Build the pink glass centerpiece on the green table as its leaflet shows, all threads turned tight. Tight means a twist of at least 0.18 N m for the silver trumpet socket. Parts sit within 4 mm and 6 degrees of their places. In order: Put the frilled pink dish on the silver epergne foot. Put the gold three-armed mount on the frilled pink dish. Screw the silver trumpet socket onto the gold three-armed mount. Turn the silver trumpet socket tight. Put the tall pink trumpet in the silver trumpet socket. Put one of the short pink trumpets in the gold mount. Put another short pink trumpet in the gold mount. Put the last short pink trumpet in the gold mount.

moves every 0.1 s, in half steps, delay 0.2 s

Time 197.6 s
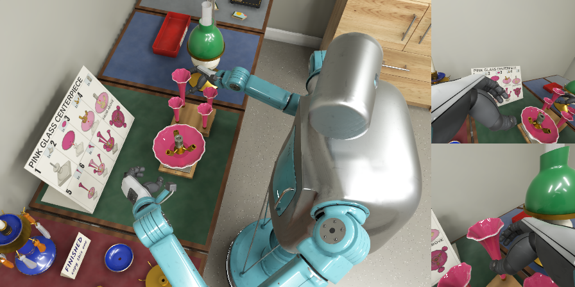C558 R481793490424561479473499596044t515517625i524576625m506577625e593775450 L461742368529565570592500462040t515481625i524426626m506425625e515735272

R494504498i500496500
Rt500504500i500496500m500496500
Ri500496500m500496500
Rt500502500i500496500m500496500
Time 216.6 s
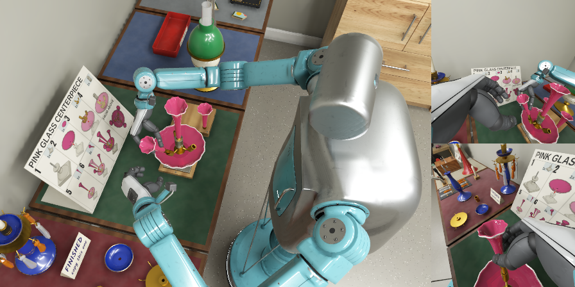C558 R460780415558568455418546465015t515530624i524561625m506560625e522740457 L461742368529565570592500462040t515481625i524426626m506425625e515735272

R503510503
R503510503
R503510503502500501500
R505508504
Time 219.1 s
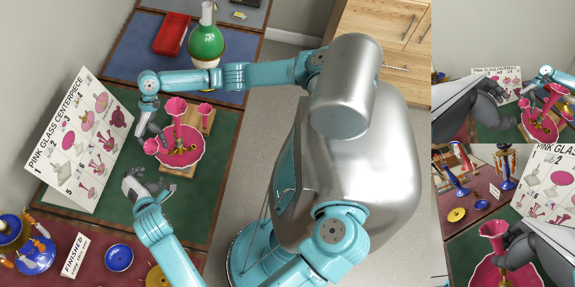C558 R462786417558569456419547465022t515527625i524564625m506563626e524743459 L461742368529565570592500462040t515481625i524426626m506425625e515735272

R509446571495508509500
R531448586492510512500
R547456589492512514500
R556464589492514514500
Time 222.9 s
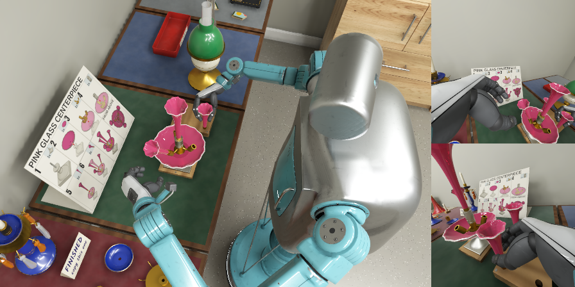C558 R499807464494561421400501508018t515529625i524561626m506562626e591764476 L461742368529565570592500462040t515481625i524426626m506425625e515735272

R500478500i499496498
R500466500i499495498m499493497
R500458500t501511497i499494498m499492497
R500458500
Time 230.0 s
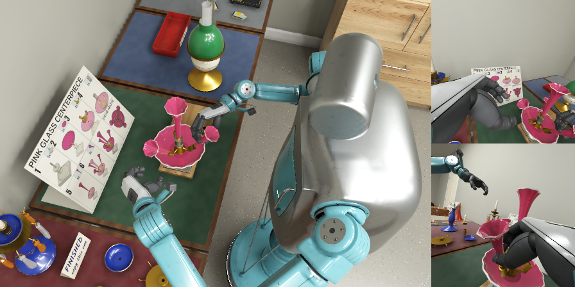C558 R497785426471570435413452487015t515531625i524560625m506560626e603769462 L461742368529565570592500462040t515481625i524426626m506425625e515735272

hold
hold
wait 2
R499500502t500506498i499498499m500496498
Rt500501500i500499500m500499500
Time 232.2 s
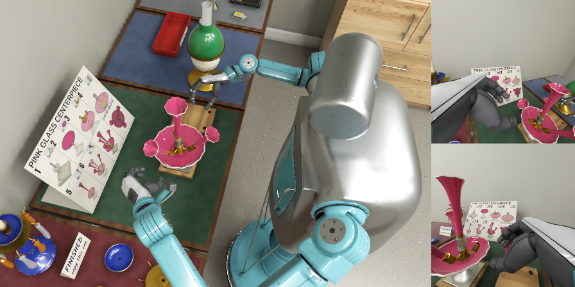C558 R496788466462565434407473527036t515521625i524572626m506572626e604764471 L462742368529565570592500462040t515481625i524426626m506425625e515735272

R448538537483528480500
R447538518485526479500
R454538495490518485500
R466532482494510492500
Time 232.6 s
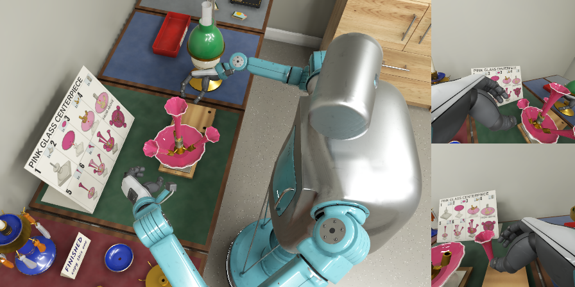C558 R486795479457561434413491548036t515521625i524572626m506572626e595764474 L461742368529565570592500462040t515481625i524426626m506425625e515735272

R482520484
R493508494501502498500
hold
hold
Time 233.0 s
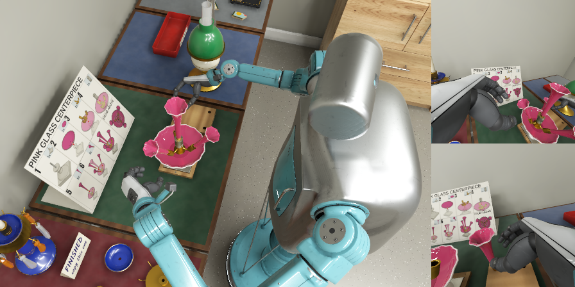C558 R478801477456561434417500556036t515521625i524572626m506572626e588766473 L461742368529565570592500462040t515481625i524426626m506425625e515735272

hold
R494508492
R488516482
R484522477
R482522476
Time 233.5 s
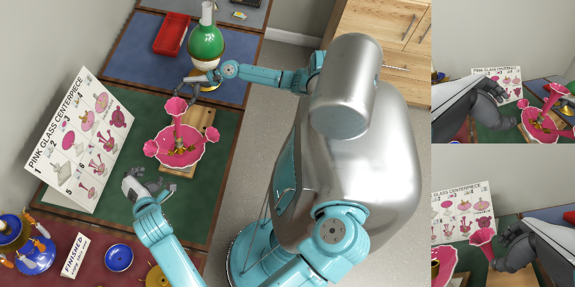C558 R477802477456561435417500556036t515521625i524572626m506572626e587766473 L462742368529565570592500462040t515481625i524426626m506425625e515735272

R485520479
R490516485t500506500i500497500m500496500
R495508490t500508500i500494500m500494500
R497502495
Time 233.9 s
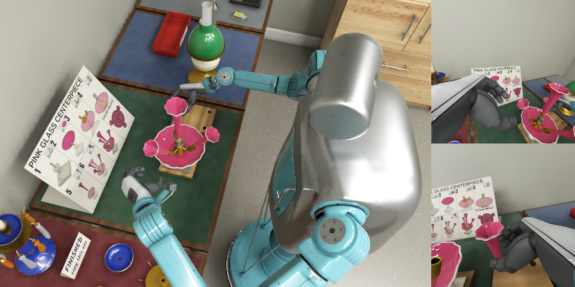C558 R474807472456561435417500556036t515521625i524572626m506572626e584768469 L461742368529565570592500462040t515481625i524426626m506425625e515735272

Rt500507500i500494500m500494500
Rt500506500i500494500m500494500
Rt500506500i500494500m500494500
Rt500506499i500494500m500494499
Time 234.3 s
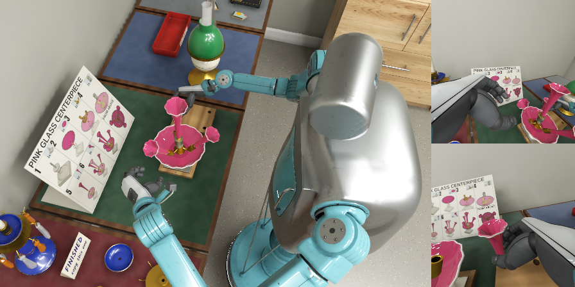C558 R473808470456561435417500556022t515529625i524566626m506566626e583769469 L461742368529565570592500462040t515481625i524426626m506425625e515735272

Rt500504499i499498500m500498499
Rt500508497i499498499m500497498
Rt501512496i499496498m500495497
Rt501513496i499495498m500493497
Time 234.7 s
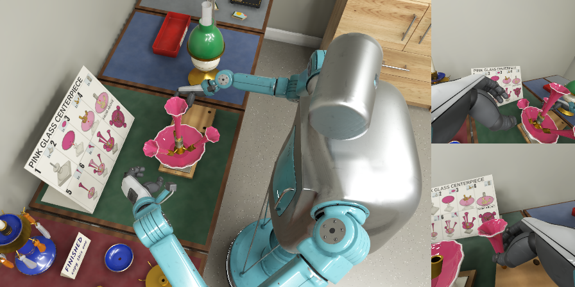C558 R473808470456561435417500556016t515531625i524562626m506562626e583769469 L461742368529565570592500462040t515481625i524426626m506425625e515735272

R500490500i499494498
R500478500
R500466500
R500458500
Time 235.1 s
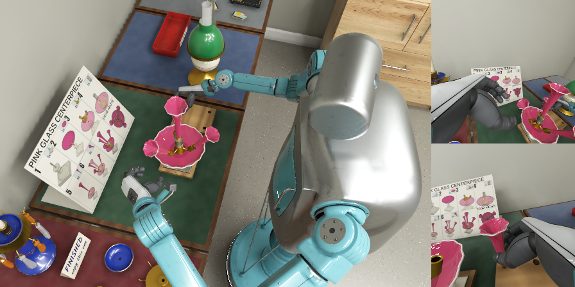C558 R473807470456561435417500556014t515533624i524562625m507563626e584769469 L461742368529565570592500462040t515481625i524426626m506425625e515735272

R500458500
R500466500
R500480500
hold
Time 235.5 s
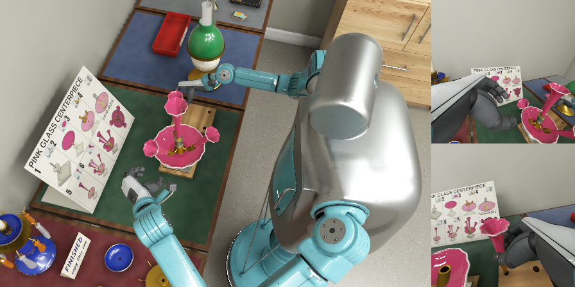C558 R473799470456561435417500556014t515533625i524562625m507563626e585768471 L461742368529565570592500462040t515481625i524426626m506425625e515735272

hold
hold
hold
R496478491492502498500
R495454480483502495500
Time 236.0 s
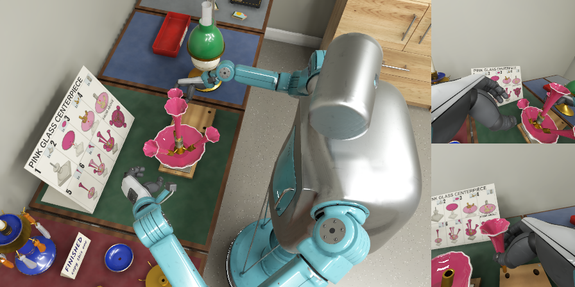C558 R473797470456561435417500556014t515533625i524562625m507563626e585767471 L461742368529565570592500462040t515481625i524426626m506425625e515735272

R494434471476500491500e485500500
R493428465470498489500e480498503
R492436462465500490500
R493450465465500490500
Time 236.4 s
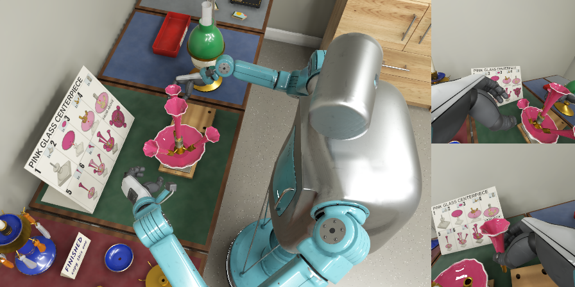C558 R473788467457556429418509557014t515533625i524562625m507563626e584767471 L462742368529565570592500462040t515481625i524426626m506425625e515735272

R494468469467498491500
R495486474471498492500
R498506477481498494500
R504520480488500497500
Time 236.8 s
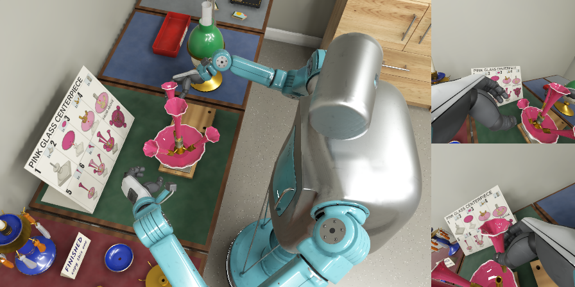C558 R471776458462537416419531550014t515533625i524562625m507563626e580767471 L461742368529565570592500462040t515481625i524426626m506425625e515735272

R503516488
hold
hold
R500500500
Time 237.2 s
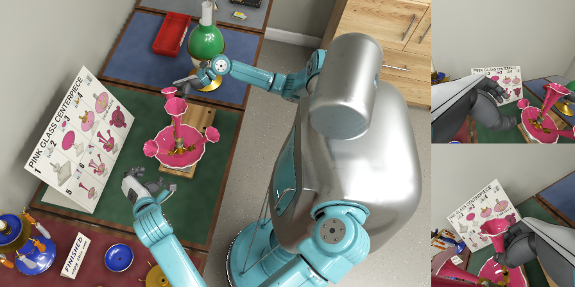C558 R471778454462532413420536548014t515533625i524562625m507563626e579769469 L462742368529565570592500462040t515481625i524426626m506425625e515735272

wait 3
R500502500
R501506498
R501510496
R502510494
R502510494
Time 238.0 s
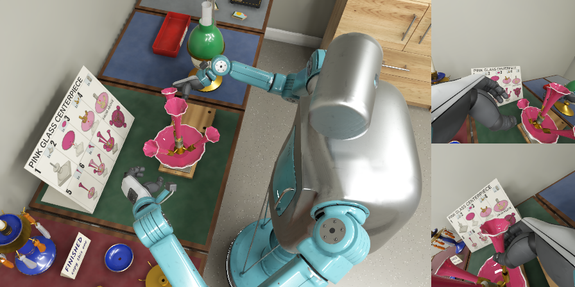C558 R471779454462532413420536548014t515533625i524562625m507563626e580769469 L461742368529565570592500462040t515481625i524426626m506425625e515735272

R502510494
R502510494
R502510494
R502510494501498498500
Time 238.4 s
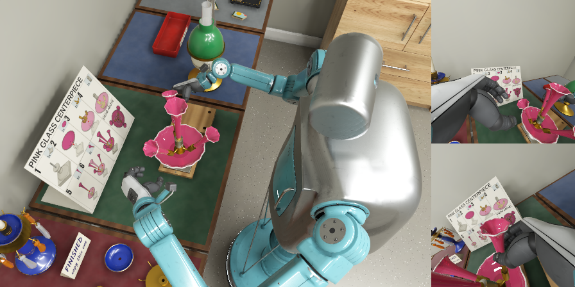C558 R472781453462532413420536548014t515533625i524562625m507563626e580769468 L461742368529565570592500462040t515481625i524426626m506425625e515735272

R502510494
R501508496
R501508496
R500508494
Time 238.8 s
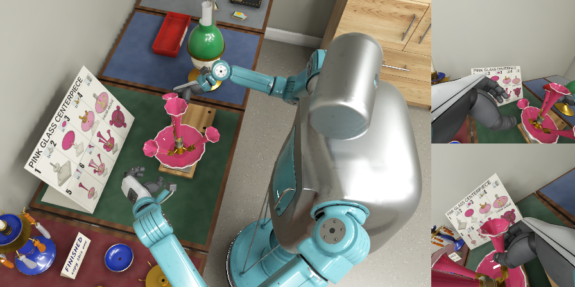C558 R472784452463532413420537547014t515533625i524562625m507563626e580770467 L461742368529565570592500462040t515481625i524426626m506425625e515735272

R500510494
R502510494502500499500
R502510494
R501506496t502511497
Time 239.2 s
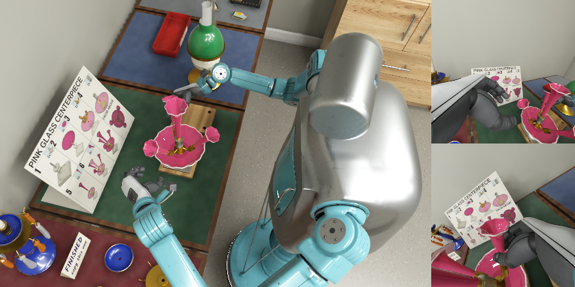C558 R472785451463532413420537547014t515533625i524562625m507563626e581770466 L461742368529565570592500462040t515481625i524426626m506425625e515735272

hold
hold
hold
hold
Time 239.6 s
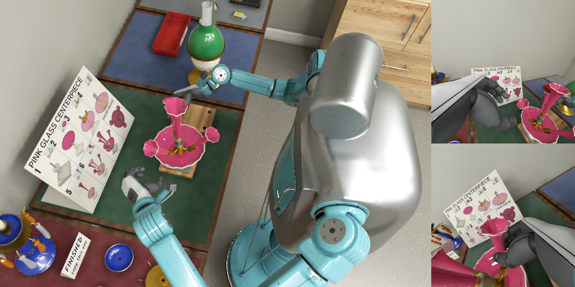C558 R472787450464533413420537548014t516533625i524562625m507562626e581770466 L461742368529565570592500462040t515481625i524426626m506425625e515735272

hold
Rt501506499i500498500m499497499
Rt500501500i500499500m500499500
Rt500499500i500501500m500501500
Rt500498500i500502500m500502500
Rt500498500i500503500m500503500
R501498504t500501500i500499500m500499500
R509492519t500496500i500504500m500504500
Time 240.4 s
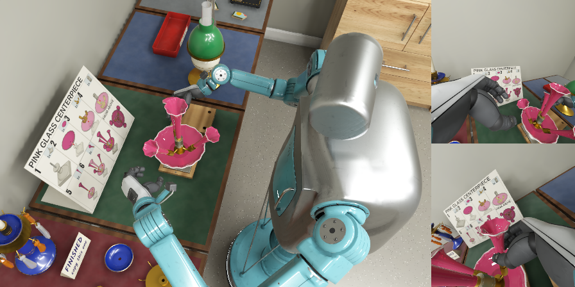C558 R472787450464533413420537548017t516531625i524563626m507564626e581770466 L461742368529565570592500462040t515481625i524426626m506425625e515735272

R518486540t500490499i500509499m500509499
R526476562t500485499i500515499m500514499
R530470575t500482500i500519500m500517500
R533470580i500513500m500512500
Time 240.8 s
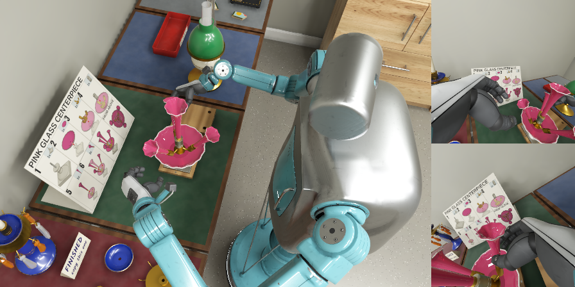C558 R475785456464533413420537548030t516525625i524569625m507570626e582769468 L461742368529565570592500462040t515481625i524426626m506425625e515735272

R531470580i500506500
R527474566
R520482547
R511492526
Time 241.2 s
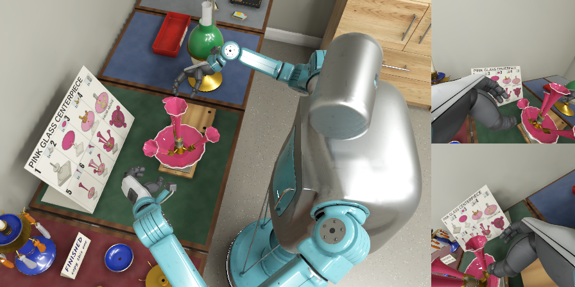C558 R482778473463533413420537548059t516510625i524584625m507584625e586764476 L461742368529565570592500462040t515481625i524426626m506425625e515735272

R504496509
hold
hold
hold
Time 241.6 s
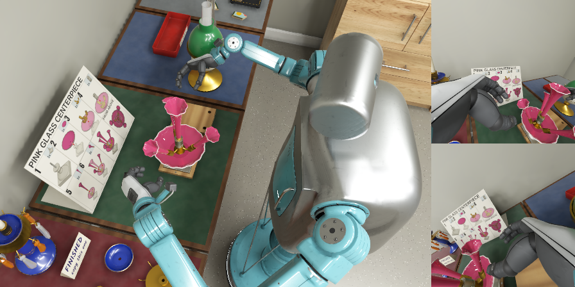C558 R484776477464533413420537548060t516509625i524584625m507585625e587762479 L461742368529565570592500462040t515481625i524426626m506425625e515735272

hold
hold
hold
hold
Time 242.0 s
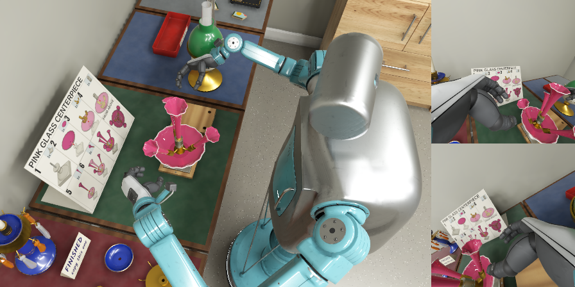C558 R484776477464533413420537548060t516509625i524584625m507585625e587762479 L461742368529565570592500462040t515481625i524426626m506425625e515735272

hold
hold
hold
hold
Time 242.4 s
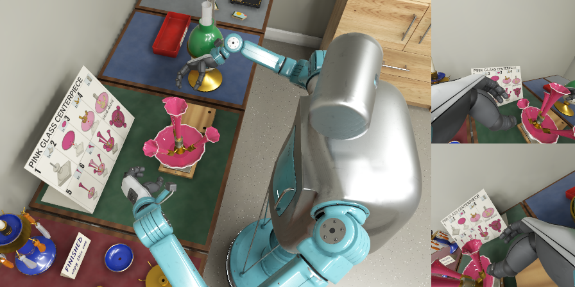C558 R484776477464533413420537548060t516509625i524584625m507585625e587762479 L461742368529565570592500462040t515481625i524426626m506425625e515735272

done
